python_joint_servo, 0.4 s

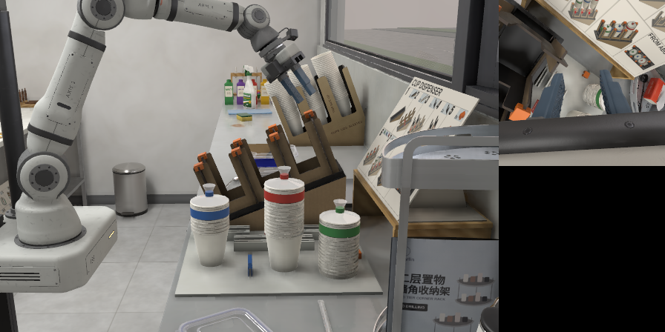R joints -24 18 83 -26 50 -11, 676 189 378, 59 -12 -80, 56 -66 50, 40. Torso joints 556. Camera 602 -1214 573, -5 96 -26, 100 5 -1
arm.servo_j([-0.416, 0.317, 1.456, -0.462, 0.876, -0.183])
arm.gripper.move(0.040)
torso.move(0.556)

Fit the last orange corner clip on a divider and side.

arm.servo_j([-0.287, 0.428, 1.381, -0.405, 0.901, -0.612])
arm.gripper.move(0.043)
